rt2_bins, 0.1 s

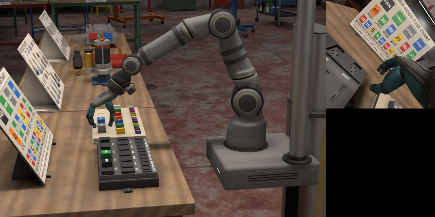R 535 -26 76, -1 0 -100, 100 2 -1, 38, tips 13 14 105, 20 65 105, 5 65 106. Base. Camera 534 1672 628, -11 -95 -29, -99 12 -1

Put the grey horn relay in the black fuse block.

0 129 109 127 129 128 128 134 128 128 128 128 128 128 128 128 128 128 128 128
